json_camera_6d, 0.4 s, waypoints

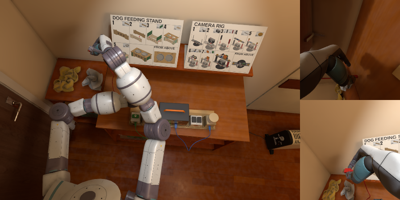R -303 -271 1037, -69 13 71, 19 -92 35, 3, tips 22 41 152, 24 73 155, 9 56 79. L -210 -61 1449, -63 17 76, -20 90 -38, 23, tips 22 -28 153, 22 -88 154, 9 -54 92. Base. Camera 2181, 1 -38 -93
{"right": {"position": [-0.303, -0.271, 1.037], "rotation": [-0.700, -0.380, -0.605, 0.192, -0.916, 0.353], "gripper": 0.003, "thumb": [0.022, 0.041, 0.152], "index": [0.024, 0.073, 0.155], "middle": [0.009, 0.056, 0.079]}, "left": {"position": [-0.210, -0.061, 1.449], "rotation": [0.748, 0.389, 0.537, -0.201, 0.905, -0.376], "gripper": 0.023, "thumb": [0.022, -0.028, 0.153], "index": [0.022, -0.088, 0.154], "middle": [0.009, -0.054, 0.092]}, "base": [0.000, 0.000, 0.000]}

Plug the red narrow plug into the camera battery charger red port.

{"right": {"position": [-0.309, -0.267, 1.050], "rotation": [-0.700, -0.380, -0.605, 0.192, -0.916, 0.353], "gripper": 0.000, "thumb": [0.025, 0.064, 0.145], "index": [0.028, 0.048, 0.145], "middle": [0.009, 0.055, 0.080]}, "left": {"position": [-0.210, -0.061, 1.449], "rotation": [0.748, 0.390, 0.537, -0.201, 0.905, -0.376], "gripper": 0.023, "thumb": [0.022, -0.027, 0.153], "index": [0.022, -0.088, 0.155], "middle": [0.009, -0.054, 0.092]}, "base": [0.000, 0.000, 0.000]}
